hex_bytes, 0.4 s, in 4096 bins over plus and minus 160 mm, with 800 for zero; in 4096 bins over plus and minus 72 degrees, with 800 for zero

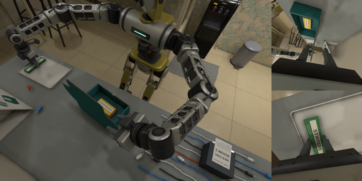R -609 711 651, 0 100 0, 89 0 -45, 38. L -36 488 181, -61 64 46, -60 1 -80, 46. Base. Camera 1579, 7 83 56, 100 -8 0

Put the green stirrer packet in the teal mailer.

8048806CA800800800B9980080080080080080095F800800800
